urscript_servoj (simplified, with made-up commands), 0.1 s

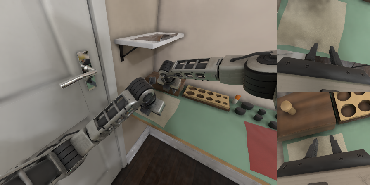R joints 100 16 -119 61 -104 66 88, 663 -188 60, 48 -31 -82, -57 -82 -2, 37. L joints 48 0 -48 98 26 -96 24, 490 -70 59, 46 -30 -84, -56 -83 -1, 37. Torso joints 276. Base. Head 0 34. Camera 128 0 407, 83 0 -56, 0 -100 0
right: servoj([1.7482, 0.2710, -2.0807, 1.0672, -1.8232, 1.1492, 1.5335])
right: rq_move(170)
left: servoj([0.8341, -0.0006, -0.8411, 1.7031, 0.4486, -1.6771, 0.4234])
left: rq_move(170)
set_torso([0.276])
set_base([0.000, 0.000, 0.0000])
set_head([0.0006, 0.5988])

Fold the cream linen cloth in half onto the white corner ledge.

right: servoj([1.7066, 0.1901, -2.0746, 0.9598, -1.8168, 1.1546, 1.5211])
left: servoj([0.8144, 0.0531, -0.8121, 1.7105, 0.4783, -1.6391, 0.3777])
set_base([0.000, 0.000, -0.0004])
set_head([0.0034, 0.5984])
